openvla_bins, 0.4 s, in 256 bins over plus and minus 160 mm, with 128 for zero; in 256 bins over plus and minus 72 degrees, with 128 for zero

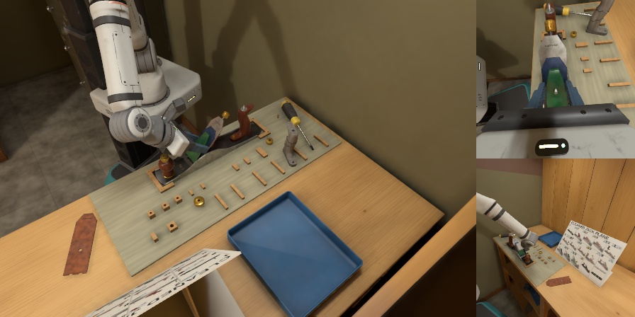R -108 -40 862, 56 14 82, 60 61 -52, 40. Camera 1510, 1 -66 -75

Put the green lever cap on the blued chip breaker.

128 129 129 128 128 128 121
